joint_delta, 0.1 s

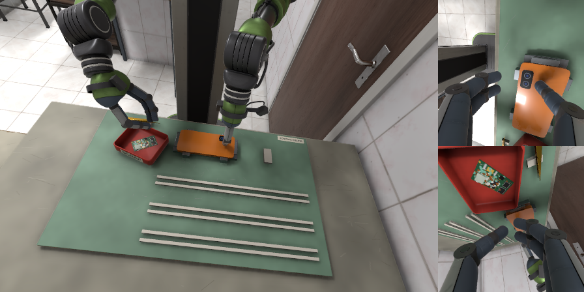R joints -2 -16 101 25 -43 -158, 441 -92 953, 8 63 -78, -96 26 11, 8, tips 0 -13 145, 12 12 147, -12 12 147. L joints -18 -9 97 -7 -66 -162, 392 121 911, -29 1 -96, 96 -3 -29, 52, tips 0 47 149, 12 -23 147, -12 -23 147. Torso joints 827. Base. Camera 797 59 1388, -57 7 -82, -6 99 13

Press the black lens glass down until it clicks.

R500499500500501499501t500500500i500500501m500500500 L498489530496500502484t500480497i500500500m500500500 B500500500
